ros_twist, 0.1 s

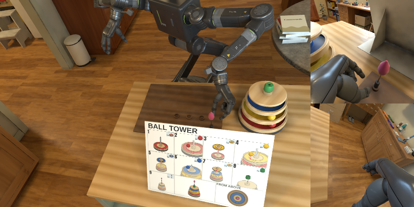R 501 37 262, 0 0 -100, 100 0 0, 96, tips 15 -12 123, 21 106 124, 4 106 125, -13 107 122, -28 104 102. L 418 631 75, 64 2 -77, 2 -100 0, 13, tips 15 -27 124, 15 -66 125, 6 -44 74, -10 -40 66, -21 -39 59. Base. Camera 933 1018 885, -34 -60 -73, -74 65 -19

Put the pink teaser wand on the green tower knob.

right_twist: {linear: {x: 0.000, y: 0.000, z: 0.000}, angular: {x: 0.00, y: 0.00, z: 0.00}}
right_gripper: {position: 0.096}
right_thumb: {thumb_x: 0.000, thumb_y: 0.000, thumb_z: 0.000}
right_index: {index_x: 0.000, index_y: 0.000, index_z: 0.000}
right_middle: {middle_x: 0.000, middle_y: 0.000, middle_z: 0.000}
right_ring: {ring_x: 0.000, ring_y: 0.000, ring_z: 0.000}
right_little: {little_x: 0.000, little_y: 0.000, little_z: 0.000}
left_twist: {linear: {x: 0.081, y: 0.004, z: -0.086}, angular: {x: -0.01, y: -0.01, z: 0.02}}
left_gripper: {position: 0.013}
left_thumb: {thumb_x: 0.000, thumb_y: 0.000, thumb_z: 0.000}
left_index: {index_x: 0.000, index_y: 0.000, index_z: 0.000}
left_middle: {middle_x: 0.000, middle_y: 0.000, middle_z: 0.000}
left_ring: {ring_x: -0.010, ring_y: 0.000, ring_z: 0.008}
left_little: {little_x: 0.000, little_y: 0.000, little_z: 0.000}
cmd_vel: {linear: {x: 0.000, y: 0.000}, angular: {z: 0.00}}
